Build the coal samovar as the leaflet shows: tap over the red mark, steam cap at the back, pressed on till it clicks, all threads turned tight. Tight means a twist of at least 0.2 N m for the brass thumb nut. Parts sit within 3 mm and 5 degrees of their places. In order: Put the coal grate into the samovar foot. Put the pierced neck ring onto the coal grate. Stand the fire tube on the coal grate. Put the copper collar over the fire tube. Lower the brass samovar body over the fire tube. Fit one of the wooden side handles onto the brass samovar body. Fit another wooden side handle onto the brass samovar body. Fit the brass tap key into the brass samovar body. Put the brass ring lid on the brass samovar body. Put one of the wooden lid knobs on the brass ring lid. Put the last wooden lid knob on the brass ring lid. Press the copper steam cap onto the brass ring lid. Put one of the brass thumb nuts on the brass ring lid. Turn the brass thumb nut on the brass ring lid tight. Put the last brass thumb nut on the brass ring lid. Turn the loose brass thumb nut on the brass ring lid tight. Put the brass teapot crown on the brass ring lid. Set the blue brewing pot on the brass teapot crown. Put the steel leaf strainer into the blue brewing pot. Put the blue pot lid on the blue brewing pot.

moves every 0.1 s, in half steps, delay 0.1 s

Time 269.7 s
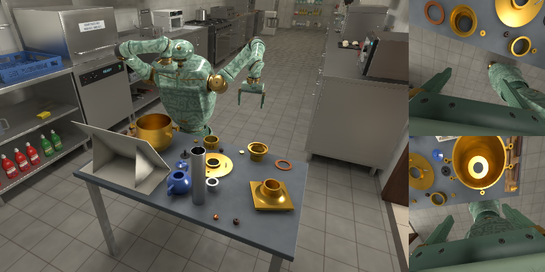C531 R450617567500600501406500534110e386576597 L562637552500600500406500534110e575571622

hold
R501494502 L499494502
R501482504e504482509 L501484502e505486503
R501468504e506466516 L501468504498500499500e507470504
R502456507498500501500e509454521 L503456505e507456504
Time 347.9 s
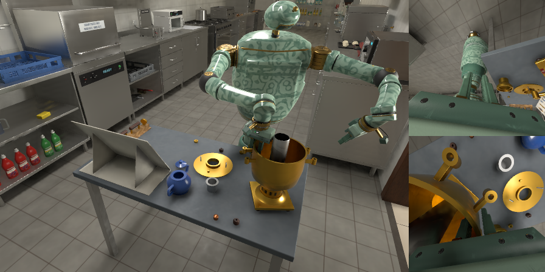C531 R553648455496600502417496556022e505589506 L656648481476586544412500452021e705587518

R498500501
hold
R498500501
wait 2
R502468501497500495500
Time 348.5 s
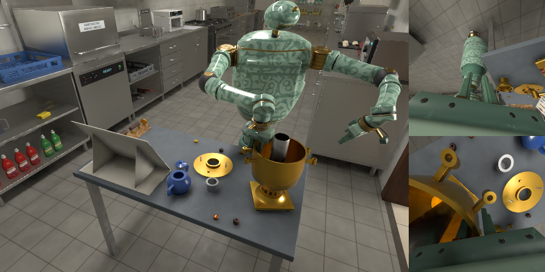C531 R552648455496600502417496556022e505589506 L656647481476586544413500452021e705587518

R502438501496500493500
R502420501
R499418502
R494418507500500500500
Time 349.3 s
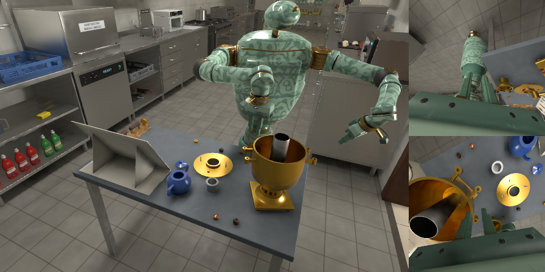C531 R548623459499600499417500556022e496575509 L656648481475586544412500452021e705587518

R397522578
R397530578
R398530581
R396532582
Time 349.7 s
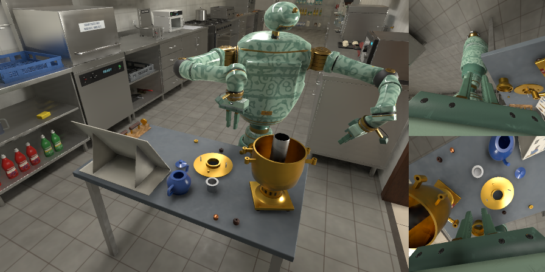C531 R524628476500600499417500556022e469579529 L656647481476586544413500452021e705588518

R396532580
R396532580
R396532580
R396532580500508500500
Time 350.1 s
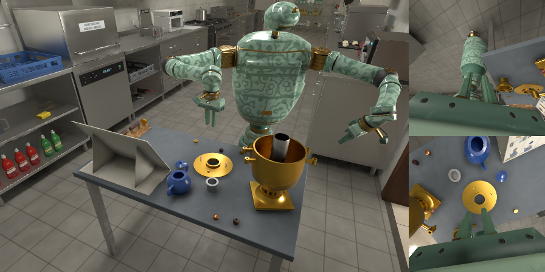C531 R502634493500600499417500556022e455581553 L656648481475586544413500452021e705588518

R396532580499516502500
R394530580497528503500
R395530578497538505500
R397530578496542507500
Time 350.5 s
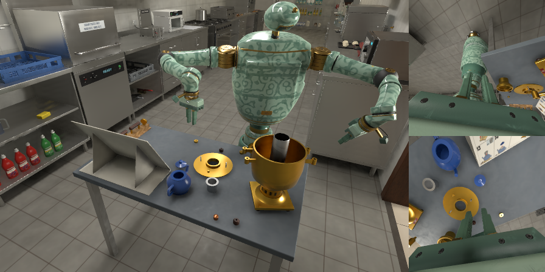C531 R482640508499600498424501566022e450580573 L656647481475586544413500452021e705588518

R397530578496542507500
R397528578496542507500
R396528580496544507500e519482584
R396528580496544507500e521488570
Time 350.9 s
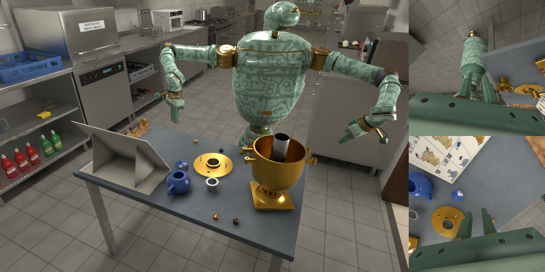C531 R457648526492600496452500588022e453574600 L656647481475586544413500452021e705588518

R396530580498542508500e520488559
R397530578498542508500e518490548
R397528578498542508500e514496533
R396530580500542508500e510500523
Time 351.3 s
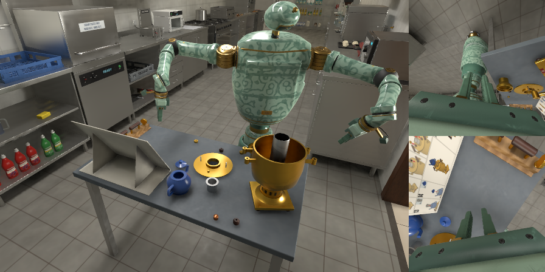C531 R435654543486599497482500598022e456572611 L656647481476586544413500452021e705588518

R398530581500544508500e507502514
R398532581500544508500e501508504
R399534579502542509500e496510493
R402536576502542509500e491514481
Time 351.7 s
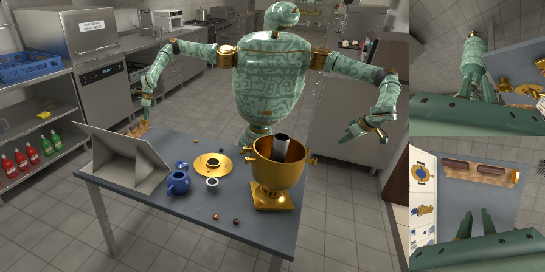C531 R412661561481598503515500599022e457573612 L656647481476586544413500452021e705587518

R409538571502540509500e487520472
R428538555502532509500e486520467
R449534536502524507500
R475520518501514504500
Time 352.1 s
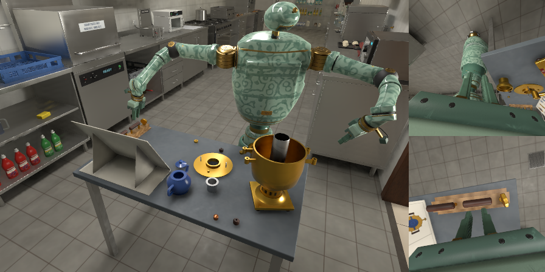C531 R394670575477597510541500591022e454577606 L656647481476586544412500452021e705588518

hold
hold
hold
R501500498
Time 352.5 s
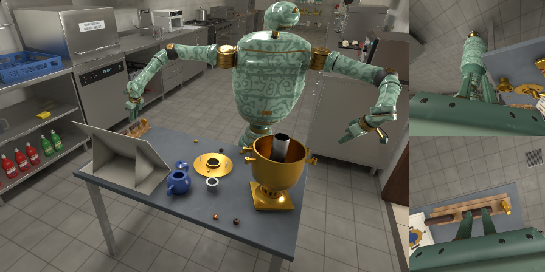C531 R392671576477597511544500590022e454578605 L656647481476586544412500452021e705588518

hold
R501500498
R501502496
hold
R500500500
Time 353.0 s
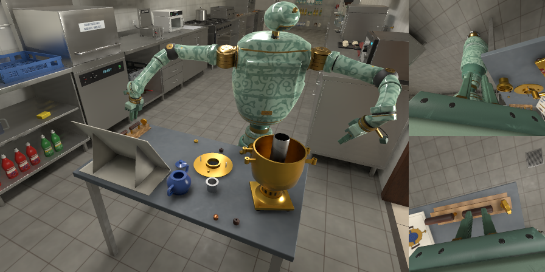C531 R393672575476597511544500590022e454578604 L656647481476586544412500452021e705588518

hold
hold
R500498500500500500540
R500498500500500500540
R500500500500500500540
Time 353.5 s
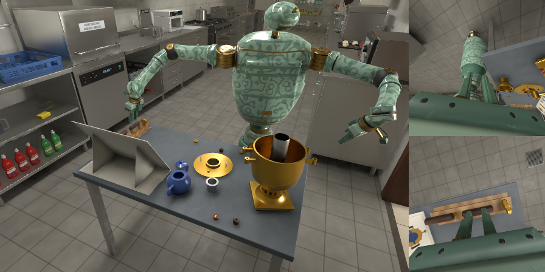C531 R392672575476597511544500590030e454578604 L656647481476586544412500452021e705588518

R500500500500500500540
R500500500500500500540
hold
hold
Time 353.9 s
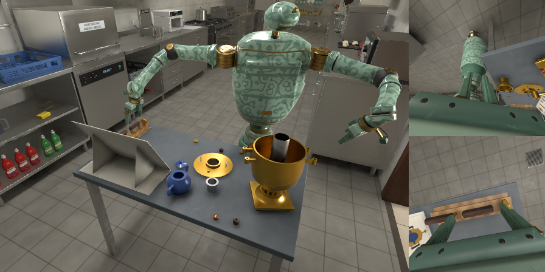C531 R392672575476597511544500590102e454578604 L656647481476586544412500452021e705588518

hold
R502506501
R503522497
R503536497501502498500
R501542496
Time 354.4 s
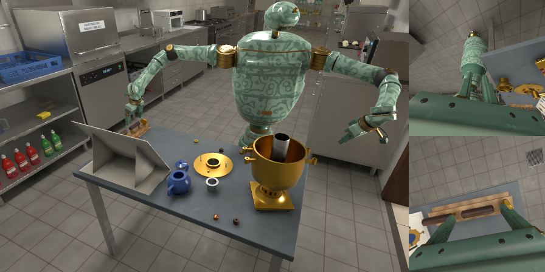C531 R393676575477597512545500589102e453579601 L656647481476586544413500452021e705588518

R501542498500500500500
R500538500
R499526502
hold
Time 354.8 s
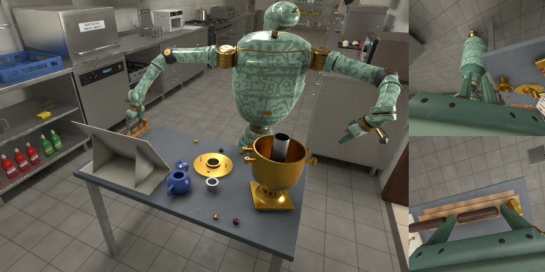C531 R393684575477597512545500589102e451581595 L656647481476586544412500452021e705588518

R500502500
hold
hold
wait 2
R501498502
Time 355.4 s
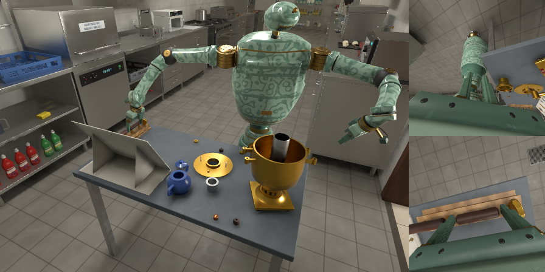C531 R393685575477597512545500589102e451582594 L656647481476586544413500452021e705588518

hold
hold
hold
R499498502500500500460
R499498502500500500460
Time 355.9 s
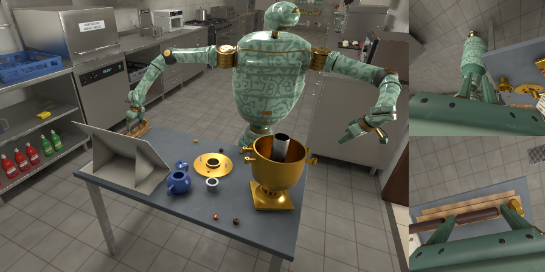C531 R393685575477597512545500589090e451582594 L656647481476586544412500452021e705588518

R500500500500500500460
R500500500500500500490
R500486500500500500490
R502458501500500500490
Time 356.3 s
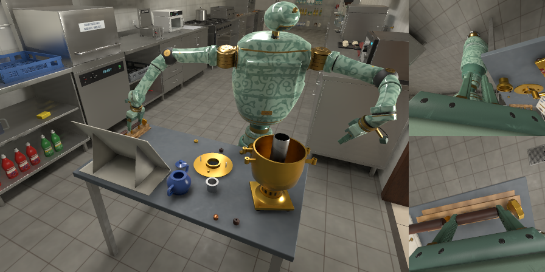C531 R393684575477597512545500589085e451581595 L656647481476586544412500452021e705588518

R512438493500490500500
R526430478500474500500
R549432457500456500500
R573438434500442500500
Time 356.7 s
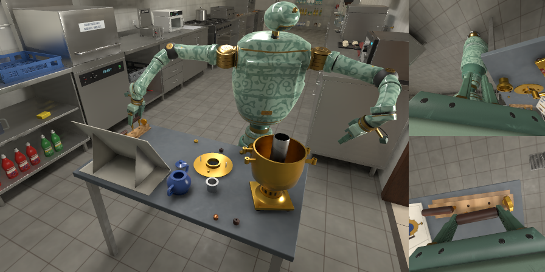C531 R399670570475597507528500596085e455575607 L656647481476586544412500452021e705588518

R587446419500434500500
R595454413501432498500
R599458412501432498500e507494514
R602460411501432498500e501500502
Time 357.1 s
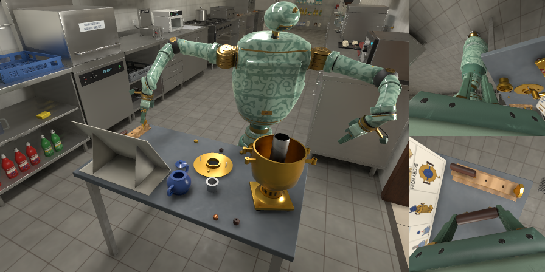C531 R418659552474597495479499598085e458571613 L656647481476586544412500452021e705588518

R602462411501430498500e497502495
R602464411501430498500e492504483
R602464409499430498500e487506472
R604466411501430498500e483510462
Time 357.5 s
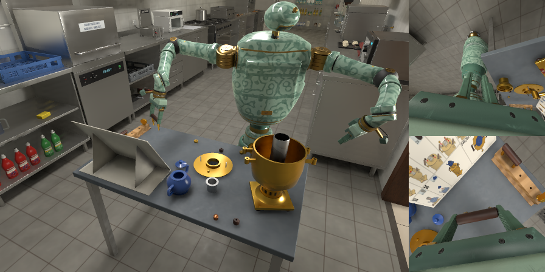C531 R440651533480597483434499575085e456571610 L656647481476586544412500452021e705588518

R604464411500432500500e480514449
R606464412501432498500e479518439
R603464413499432498500
R603464413499430498500
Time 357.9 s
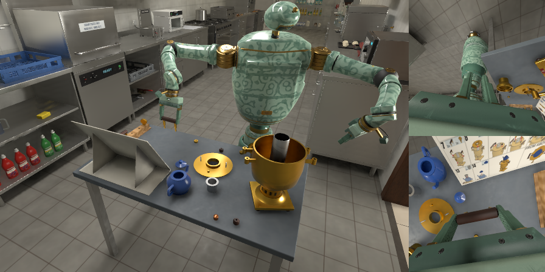C531 R459644517490597477408500539085e453574601 L656647481476586544412500452021e705587518

R605464416500432500500
R605464416500432500500
R603464415498432499500
R602464417498432499500
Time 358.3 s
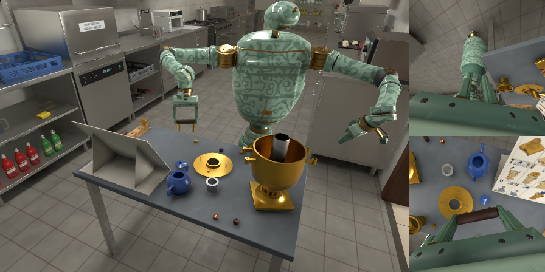C531 R484636497505597475402500481085e450579575 L656647481476586544412500452021e705587518

R602464419500434500500
R604462420501434498500
R602462419500432500500e540500380
R601462421498432499500
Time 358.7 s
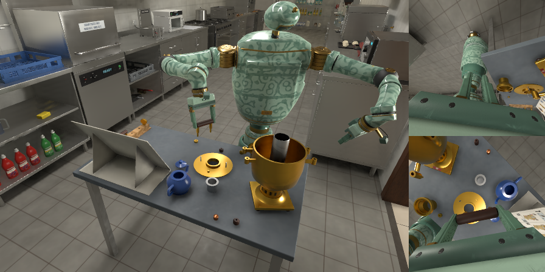C531 R506628479516597481423501436085e456582549 L656647481476586544412500452021e705587518

R601460421498432499500
R601462423498434499500
R599464423498434499500
R596466424498436499500
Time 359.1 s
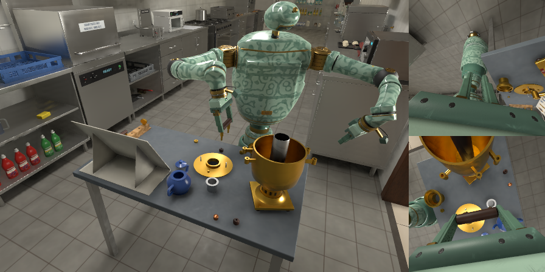C531 R528620462524597492464501407085e473580524 L656647481476586544412500452021e705587518

R581480436498444499500
R557504457498456499500
R531516475498472499500
R509512490498488499500
